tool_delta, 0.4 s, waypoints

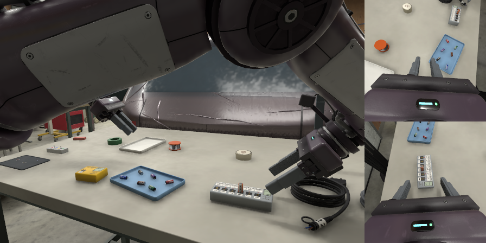R 186 209 445, -68 67 31, 41 0 91, 80. L -168 153 700, 69 70 -15, -21 0 -98, 26. Camera 275, -1 19 98, 100 3 0

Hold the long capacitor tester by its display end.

R498500508500500500490 L500500500
